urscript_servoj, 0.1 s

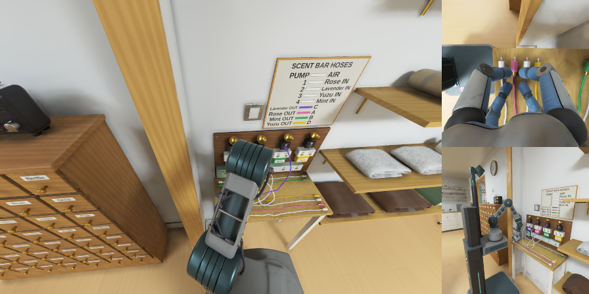R joints -69 103 34 126 -16 27 18, 396 70 35, 4 27 -96, 70 -69 -17, 27, tips 0 -23 158, 23 0 158, 0 23 158, -23 0 158. Torso joints 550. Base. Camera 24 153 810, 75 -8 -66, -11 -99 0
servoj([-1.2011, 1.7993, 0.5906, 2.1974, -0.2796, 0.4650, 0.3115])
rq_move(212)
set_thumb([0.000, -0.023, 0.158])
set_index([0.023, 0.000, 0.158])
set_middle([0.000, 0.023, 0.158])
set_ring([-0.023, 0.000, 0.158])
set_torso([0.550])
set_base([0.000, 0.000, 0.0000])

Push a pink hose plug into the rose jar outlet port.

servoj([-1.2283, 1.7402, 0.6113, 2.1816, -0.2147, 0.4439, 0.3724])
set_base([0.000, 0.000, -0.0002])
